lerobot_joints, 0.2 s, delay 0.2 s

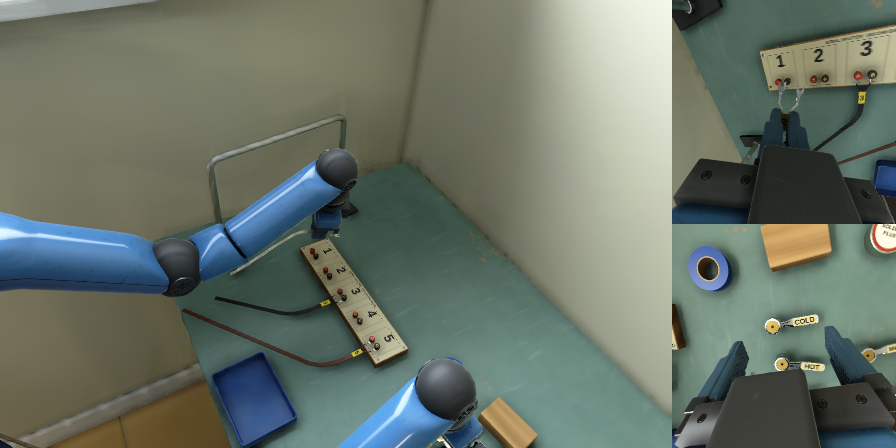R joints 8 23 102 0 -108 -2, 597 -288 93, 29 -4 -96, -10 -100 1, 94. L joints -11 48 67 -20 -113 -30, 683 165 147, 8 30 -95, -53 -80 -29, 9. Torso joints 609. Camera 210 -399 888, 49 52 -70, 76 -64 5
{"right_j1.pos": 8.0, "right_j2.pos": 22.9, "right_j3.pos": 102.5, "right_j4.pos": 0.1, "right_j5.pos": -108.2, "right_j6.pos": -2.4, "right_grip.pos": 100, "left_j1.pos": -11.3, "left_j2.pos": 47.9, "left_j3.pos": 67.4, "left_j4.pos": -19.5, "left_j5.pos": -113.1, "left_j6.pos": -29.6, "left_grip.pos": 10, "t1.pos": 609.3}

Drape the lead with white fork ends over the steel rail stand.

{"right_j1.pos": 8.1, "right_j2.pos": 22.9, "right_j3.pos": 102.4, "right_j4.pos": 0.2, "right_j5.pos": -108.1, "right_j6.pos": -2.4, "right_grip.pos": 100, "left_j1.pos": -16.3, "left_j2.pos": 59.8, "left_j3.pos": 57.0, "left_j4.pos": -40.8, "left_j5.pos": -110.7, "left_j6.pos": -56.6, "left_grip.pos": 0, "t1.pos": 609.3}
